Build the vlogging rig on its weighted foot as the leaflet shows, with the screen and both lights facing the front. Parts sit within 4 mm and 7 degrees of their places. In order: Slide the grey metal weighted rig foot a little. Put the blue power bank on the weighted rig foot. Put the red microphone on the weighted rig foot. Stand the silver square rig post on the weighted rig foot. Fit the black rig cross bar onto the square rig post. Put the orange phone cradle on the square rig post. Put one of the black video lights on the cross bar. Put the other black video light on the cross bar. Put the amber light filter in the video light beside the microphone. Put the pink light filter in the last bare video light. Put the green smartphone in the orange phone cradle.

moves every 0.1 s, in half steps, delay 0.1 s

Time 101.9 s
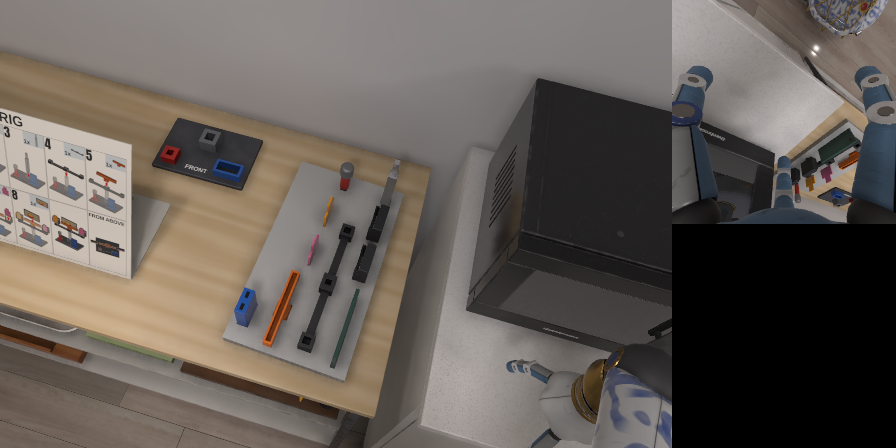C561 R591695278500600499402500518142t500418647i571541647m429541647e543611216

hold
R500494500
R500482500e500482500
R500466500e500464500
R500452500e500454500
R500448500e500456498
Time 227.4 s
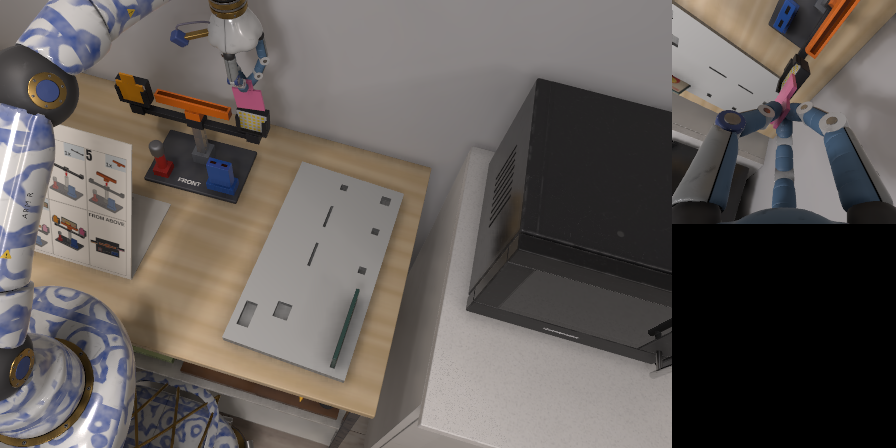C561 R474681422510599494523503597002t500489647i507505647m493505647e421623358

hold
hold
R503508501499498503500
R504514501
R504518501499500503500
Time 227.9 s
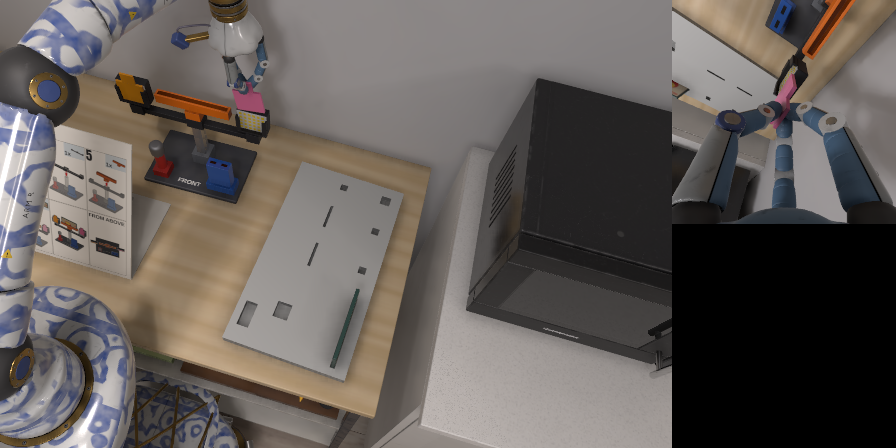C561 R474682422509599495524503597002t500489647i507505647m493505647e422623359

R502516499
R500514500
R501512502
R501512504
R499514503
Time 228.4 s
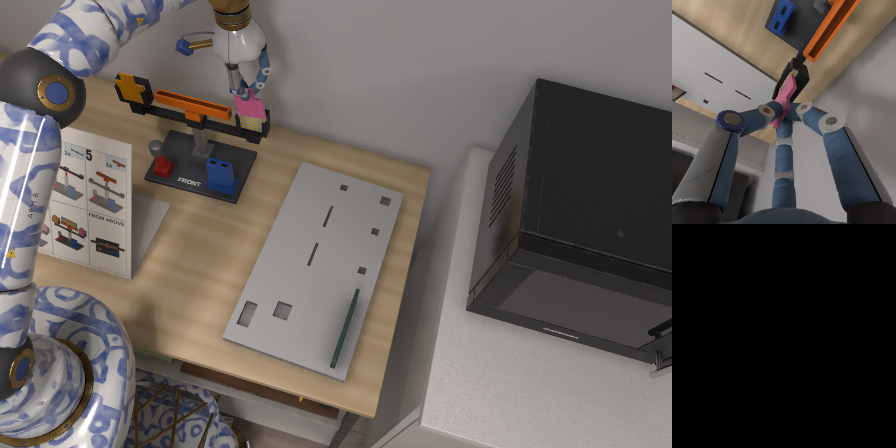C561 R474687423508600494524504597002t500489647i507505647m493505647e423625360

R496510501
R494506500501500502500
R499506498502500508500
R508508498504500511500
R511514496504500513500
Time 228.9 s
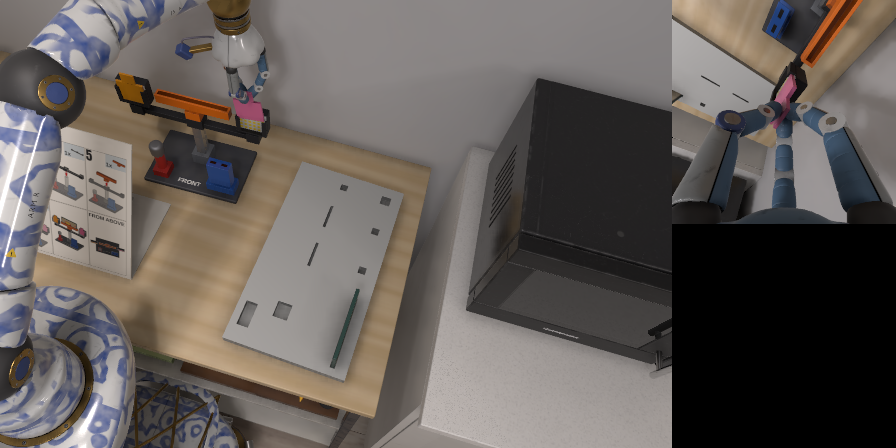C561 R474689423505600495524504597002t500489647i507505647m493505647e424626360

R511520496504500513500
R508524498503500510500
R506526498502500506500
R502524499
R500520500
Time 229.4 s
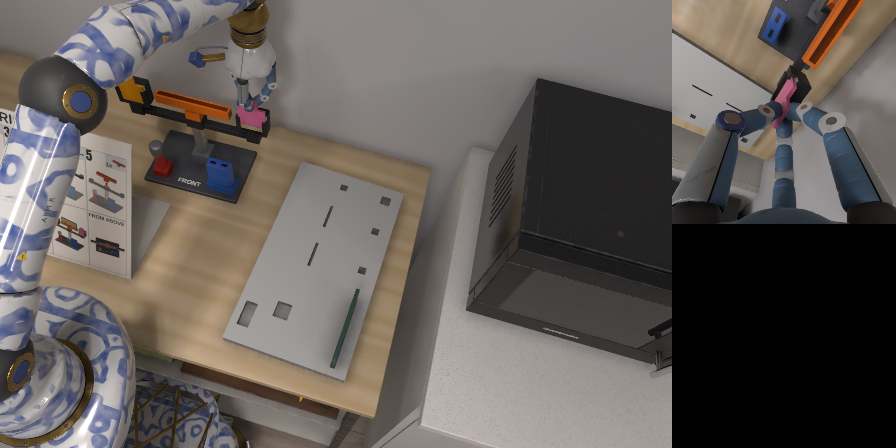C561 R476695422496600497523503597002t500489648i507505647m493505647e428628360

R500516500
R500512500
hold
hold
hold
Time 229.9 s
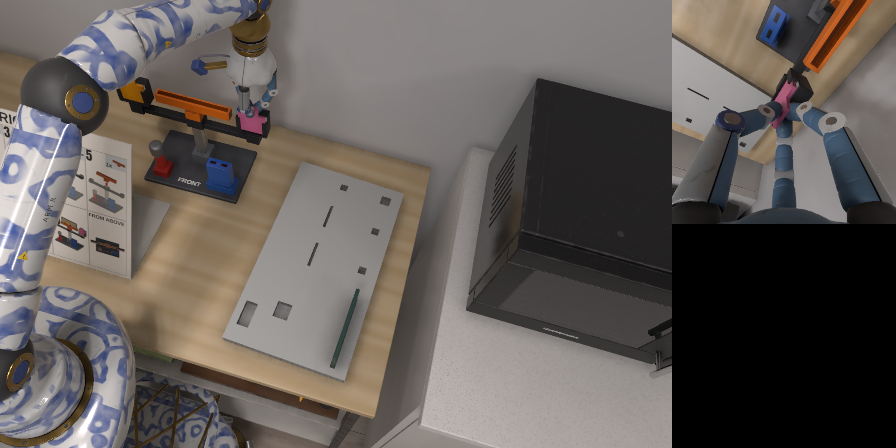C561 R476698422496600497524503597004t500488648i507506647m492506647e428628360

Rt500507497i498495498m503495498
Rt500501500i499500500m501500500
Rt500499500i501500500m499500500
Rt500499500i502500500m498500500
Rt500498499i502501499m498501499
Rt500498499i503501499m497501499
Rt500492499i509504500m492504500
Rt500489499i512506500m489506500
Rt500492499m491505500
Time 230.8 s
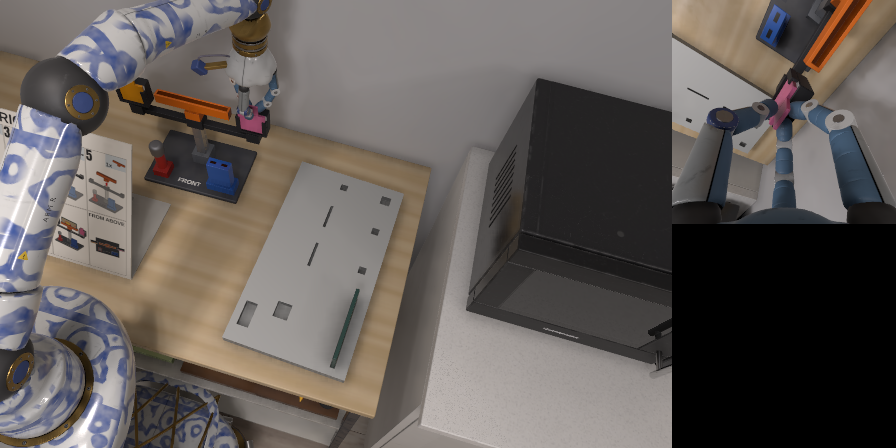C561 R476698422496600497524503597020t500480647i515509646m485509646e428628360

Ri505503500
Rt500501500
Rt500501500
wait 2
R499488498
R499474498500502500500t500497500i503501500m498501500
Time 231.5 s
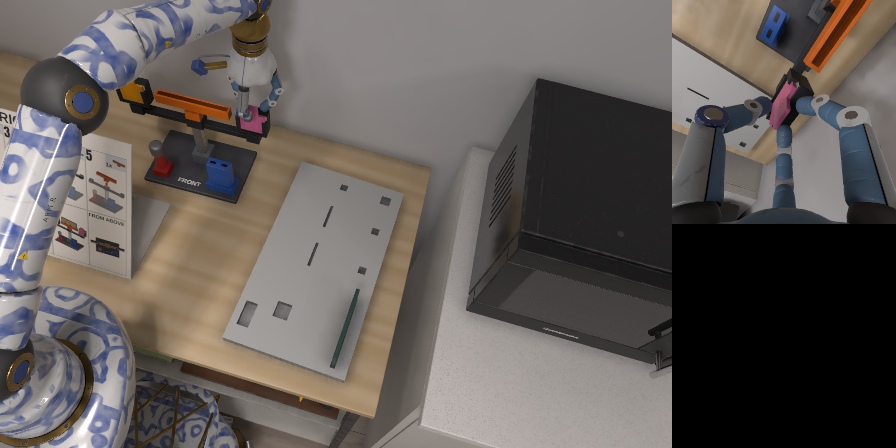C561 R476698422496600497524503597030t500477646i519512646m480512646e428628360

R502450493499512498500
R509438482497524499500
R528460447497538499500e490466480
R546500412499548498500e483452472
R553520393499552498500e485450467
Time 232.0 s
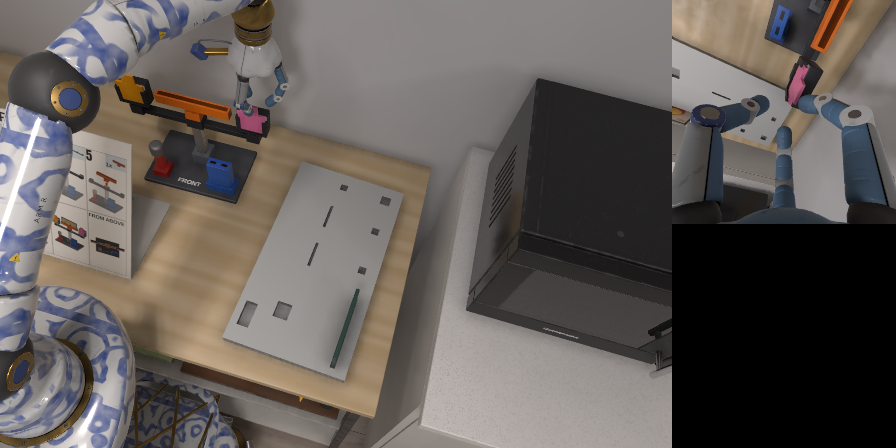C561 R481689412497600498547504588035t500474646i522513646m478513646e426620355

R555524388499550498500e494460468
R556526390497550499500
R556526390497552499500
R556526390497552497500
R556526390499550496500
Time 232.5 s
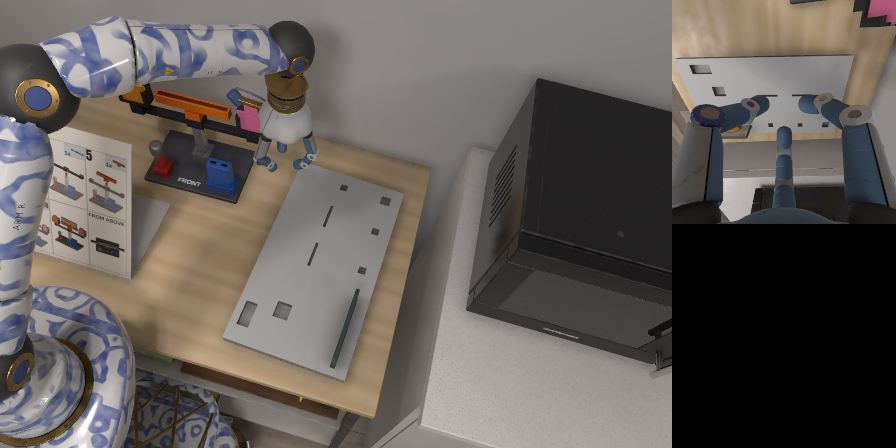C561 R494695387497600498579503561035t500474646i522513646m478513646e427614349

R556526390499552498500
R556526390499552498500
R558524390499552498500e531506490
R556524390499550498500
R554526393497550499500
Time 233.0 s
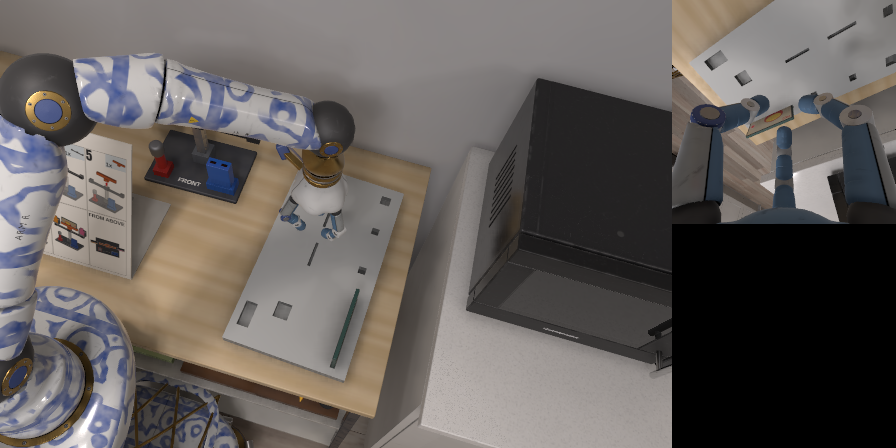C561 R511702355498600500599502515035t500474646i522513646m478513646e436613344

R554528391499550498500
R553532393499550496500
R549542403499546496500
R538562427499534498500
R525580452499522498500
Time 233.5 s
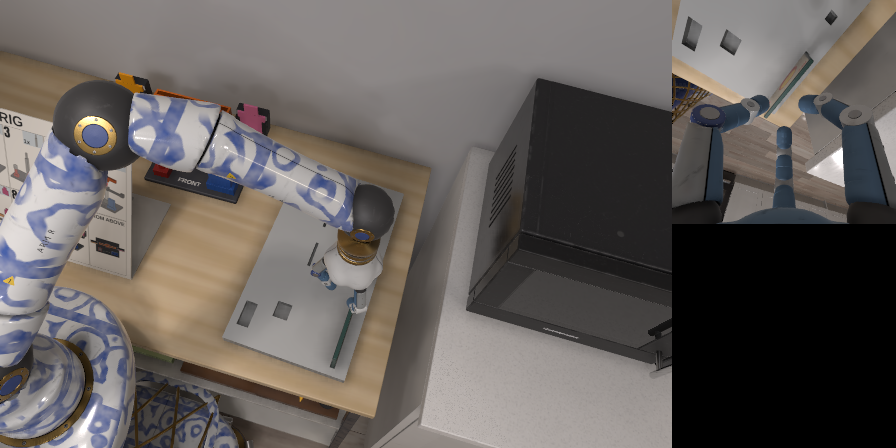C561 R524713330500600499596500474035t500474646i522513646m478513646e450619340

R512586477499510498500e535544510
R504580492499504498500
R500560500
R500538500
R498518501
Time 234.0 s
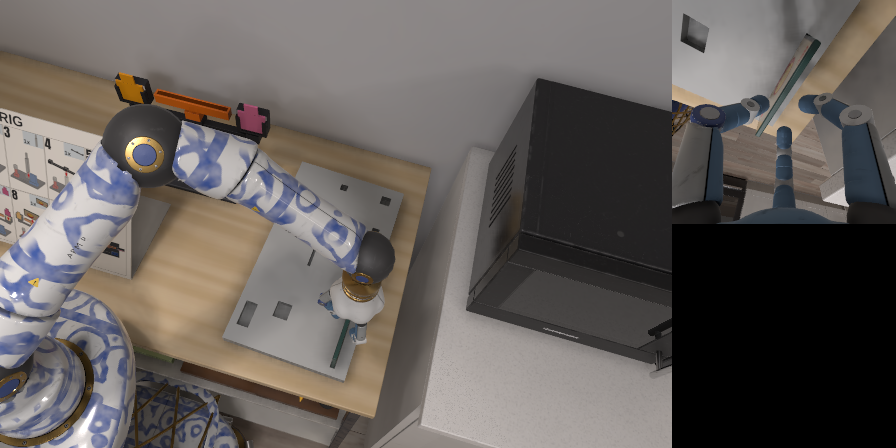C561 R525731327500600499595500469035t500474646i522513646m478513646e456628342

hold
hold
hold
hold
R500506500501500502500
R500514500
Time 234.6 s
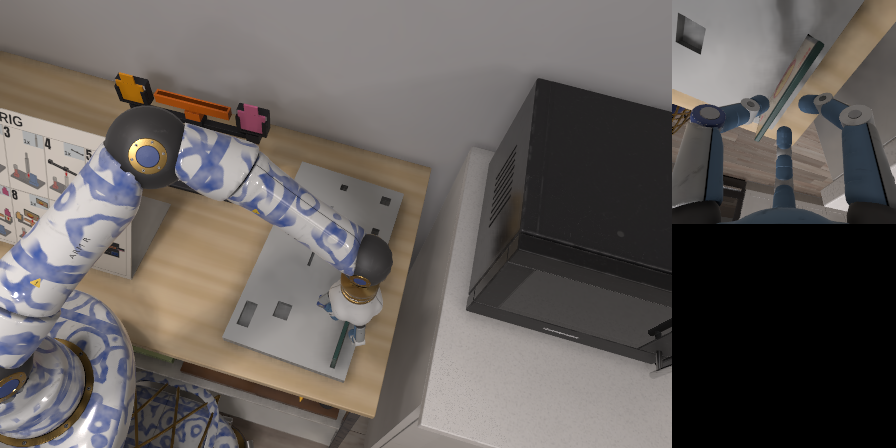C561 R525732327500600499595500469035t500474646i522513646m478513646e457628342

R501526502
R501532502
R500528500
R500518500
R500510500
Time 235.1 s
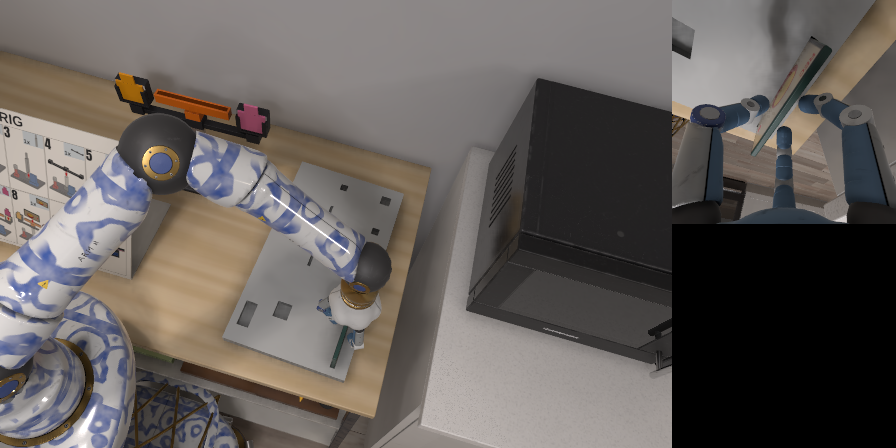C561 R525739327499600499595500469035t500474646i522513646m478513646e459631342

R500504500
hold
Rt500502500i498499500m502499500
Rt500505500i496498500m504498500
hold
Rt500505500i496498500m504497500
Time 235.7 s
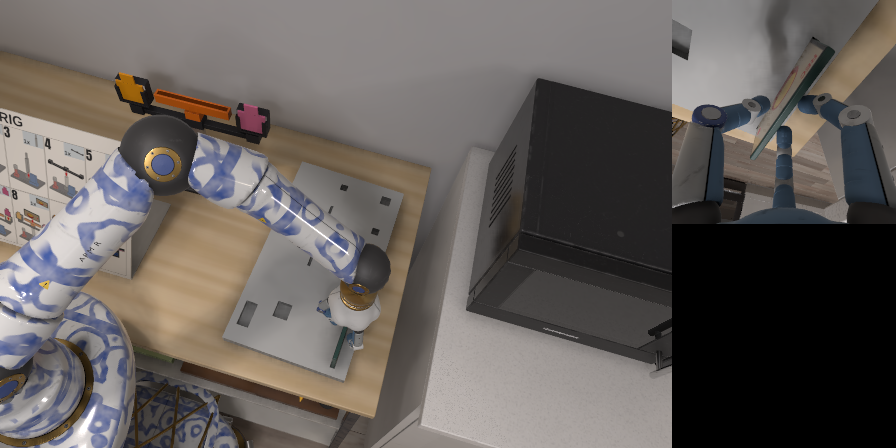C561 R525739327499600499595500469030t500478646i520512646m480512646e459632342

Rt500505500i496498500m504497500
Rt500505500i496498500
Rt500505500i496498500m504498500
Rt500505500i496498500m504498500
Rt500505500i496497500m504498500
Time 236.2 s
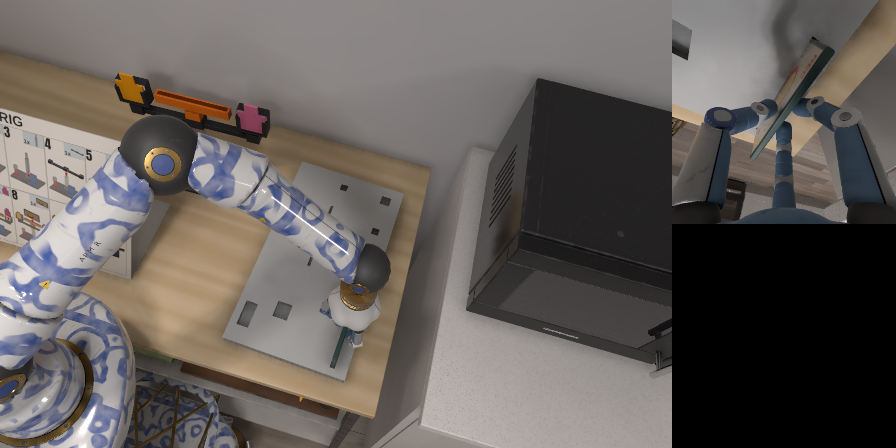C561 R525739327499600499595500469016t500485647i515509646m486508646e459632342

Rt500499500i496497500m504497500
Rt500499500i496497500m500499500
Ri495497500
Ri495497500
Ri494496499
